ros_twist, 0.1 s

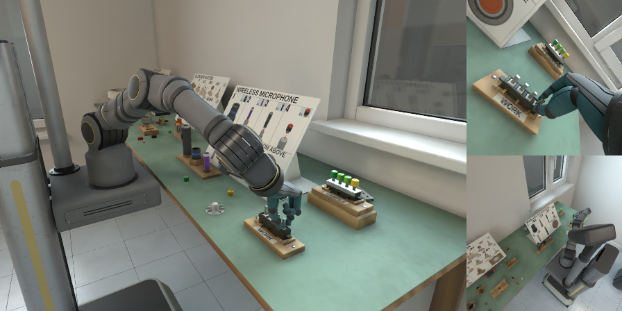R 299 -511 52, 6 1 -100, 100 -4 6, 5, tips 13 27 105, 13 51 106, 5 37 57. Base. Camera -62 -899 379, 50 80 -33, 85 -53 -1

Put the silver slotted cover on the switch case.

twist: {linear: {x: 0.002, y: 0.006, z: 0.027}, angular: {x: 0.00, y: 0.00, z: 0.00}}
gripper: {position: 0.005}
thumb: {thumb_x: 0.000, thumb_y: 0.000, thumb_z: 0.000}
index: {index_x: 0.000, index_y: 0.000, index_z: 0.000}
middle: {middle_x: 0.000, middle_y: 0.002, middle_z: 0.014}
cmd_vel: {linear: {x: 0.000, y: 0.000}, angular: {z: 0.00}}
